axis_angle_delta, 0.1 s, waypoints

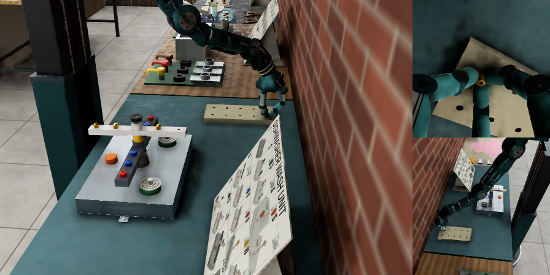R 524 210 837, 0 0 -100, -100 -6 0, 9, tips 0 -13 152, 11 7 152, -11 6 152. Base. Camera 544 -1183 1504, -15 86 -49, 99 17 0

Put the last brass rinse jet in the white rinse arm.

position: 0.2 -0.2 1.8; gripper: 0.0; thumb: 0.0 0.7 -0.3; index: -1.0 -0.7 -0.6; middle: 1.0 -0.6 -0.6
base: 0.0 0.0 0.0
